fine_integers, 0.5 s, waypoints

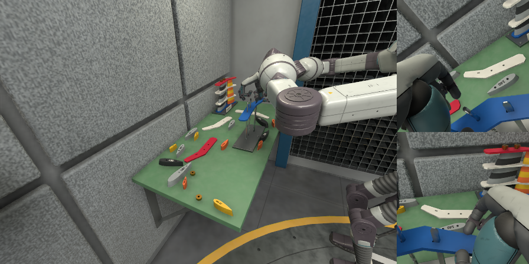R 707 -101 1013, 22 47 -86, 90 -43 0, 16, tips 25 32 134, 26 82 135, 8 55 79. L 741 16 1057, -2 0 -100, -100 1 2, 35, tips 23 -20 140, 23 -97 143, 8 -54 93. Base. Camera 462 1007 1422, 48 -73 -49, -85 -51 -8
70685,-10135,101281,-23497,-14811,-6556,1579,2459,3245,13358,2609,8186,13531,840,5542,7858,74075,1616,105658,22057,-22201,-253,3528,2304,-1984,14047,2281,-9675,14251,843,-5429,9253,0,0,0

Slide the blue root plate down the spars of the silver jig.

70685,-10135,95281,-23519,-14786,-6459,23,2462,4091,13066,2691,7201,13151,841,5544,7847,74075,1616,109258,22185,-22145,-234,3565,2293,-1973,14044,2266,-9666,14254,844,-5431,9270,-14,-28,11
